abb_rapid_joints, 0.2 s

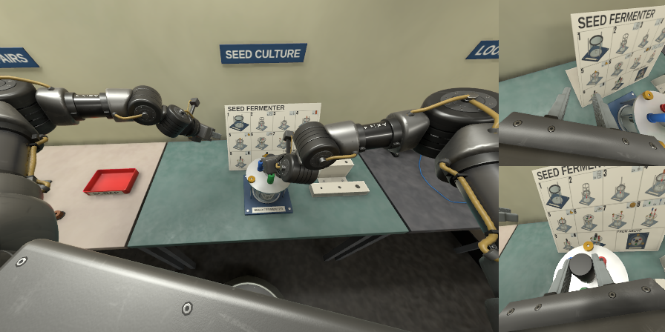R joints 95 9 -106 116 -60 -51 -18, 549 22 232, 69 35 -63, 45 -89 -1, 37. L joints 99 52 -109 112 -38 -26 -60, 631 270 246, 66 -25 -71, -35 -94 0, 43. Torso joints 794. Base. Camera 126 15 686, 63 13 -76, 20 -98 0
T_ROB_R: MoveAbsJ [94.8,9.4,-105.7,116.2,-60.5,-51.5,-17.8], vmax, fine, tool0;
T_ROB_R: g_MoveTo 36.9;
T_ROB_L: MoveAbsJ [98.7,51.9,-109.2,111.8,-38.5,-25.8,-60.5], vmax, fine, tool0;
T_ROB_L: g_MoveTo 42.5;
Set_torso [793.9];
Set_base [0.0,0.0,0.0];

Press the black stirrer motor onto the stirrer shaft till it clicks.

T_ROB_R: MoveAbsJ [93.8,9.5,-107.0,115.3,-57.7,-52.3,-20.2], vmax, fine, tool0;
T_ROB_R: g_MoveTo 0.0;
T_ROB_L: MoveAbsJ [98.3,51.8,-109.3,111.2,-38.1,-25.6,-60.9], vmax, fine, tool0;
Set_torso [795.1];
